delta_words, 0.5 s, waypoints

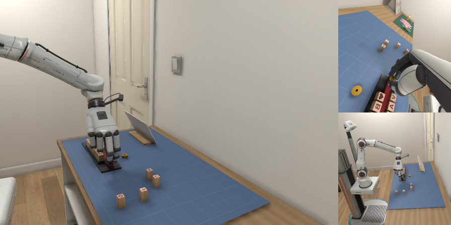R -217 426 906, 1 100 1, 48 0 -88, 14, tips 23 49 176, 34 84 178, 8 84 178, -14 61 79, -31 59 72. Base. Camera 489, 1 26 97, 100 -3 0

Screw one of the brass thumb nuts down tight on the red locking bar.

R right 1 down 2 near 1 cw 58 tipleft 1 close 13t503536485i496481493m500481491r500500500l501500500 B500501500
